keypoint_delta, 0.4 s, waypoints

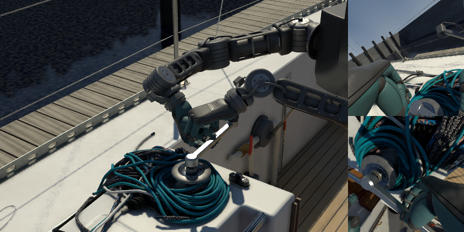R 88 713 1208, 80 5 -60, -5 100 1, 7, tips 15 37 122, 21 60 125, 4 59 124, -13 57 121. L 34 674 1125, -34 94 -3, 88 33 33, 0, tips 21 -44 80, 18 -48 125, 6 -44 74, -10 -40 66. Base. Camera 1056, -1 47 88, 100 2 0

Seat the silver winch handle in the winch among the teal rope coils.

R499502501500507501501493501t504543472i498468482m501485492r501494498 L498516498501500501501500501t500500500i500500500m500500500r500500501
